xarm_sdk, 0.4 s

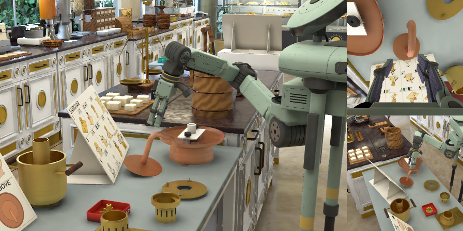R 658 149 201, 29 7 -95, -26 97 0, 60. Base. Camera -338 1616 668, 52 -82 -25, -84 -54 0
arm.set_servo_cartesian([658.3, 148.6, 201.5, -179.8, 17.3, -164.8])
arm.set_gripper_position(424)
base.move(0.0, 0.0, 0.0)

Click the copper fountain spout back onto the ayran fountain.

arm.set_servo_cartesian([658.3, 161.5, 191.5, -176.8, 17.2, -164.4])
arm.set_gripper_position(282)
base.move(0.0, 0.1, 0.0)
